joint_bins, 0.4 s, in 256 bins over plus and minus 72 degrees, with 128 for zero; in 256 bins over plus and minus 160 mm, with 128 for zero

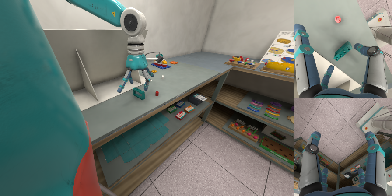R joints 72 73 -47 98 -83 107 133, 456 -360 299, 0 0 -100, 1 100 0, 126, tips 0 -73 123, 72 0 123, 0 72 123, -72 0 123. L joints 56 90 -76 124 -99 66 -32, 342 396 79, 1 0 -100, 14 -99 0, 74, tips 0 44 123, 96 0 109, 0 -44 123, -95 0 110. Torso joints 463. Base. Head 52 34. Camera 131 69 274, 51 65 -57, 78 -62 0

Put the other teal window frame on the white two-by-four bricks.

128 128 128 128 128 128 128 255 128 128 128 128 128 128 128 128 128 128 128 128 124 124 126 124 123 126 128 151 128 128 128 128 128 128 128 128 128 128 128 128 128 128 128 128 128 128
